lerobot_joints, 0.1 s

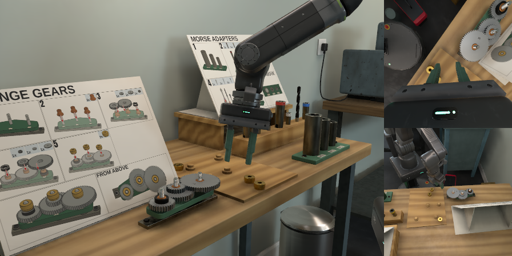R joints -8 26 96 15 52 75, 499 46 84, 9 21 -97, 96 24 14, 38. Torso joints 391. Camera 374 917 365, 25 -94 -23, -97 -26 0
{"j1.pos": -8.4, "j2.pos": 26.2, "j3.pos": 96.0, "j4.pos": 14.5, "j5.pos": 51.8, "j6.pos": 75.2, "grip.pos": 35, "t1.pos": 390.5}

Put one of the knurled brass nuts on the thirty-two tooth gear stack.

{"j1.pos": -8.4, "j2.pos": 25.9, "j3.pos": 97.1, "j4.pos": 12.3, "j5.pos": 52.8, "j6.pos": 67.4, "grip.pos": 35, "t1.pos": 390.5}
